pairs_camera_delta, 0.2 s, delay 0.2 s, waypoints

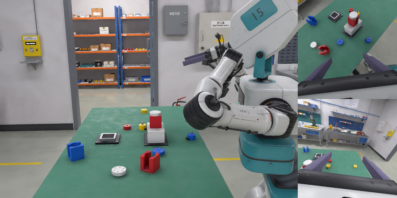R 204 -206 1529, -93 25 27, 20 -28 94, 128. L 195 66 1095, -35 79 51, 64 -19 74, 128. Base. Camera 521, -2 -97 -24

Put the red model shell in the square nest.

R: position x=+1 y=-1 z=+0 rotation rx=+0.1 ry=+0.0 rz=+0.0 | L: position x=+0 y=+0 z=-1 rotation rx=+0.3 ry=+0.4 rz=-0.3 | base forward=+41 left=+1 turn_left=+4.1
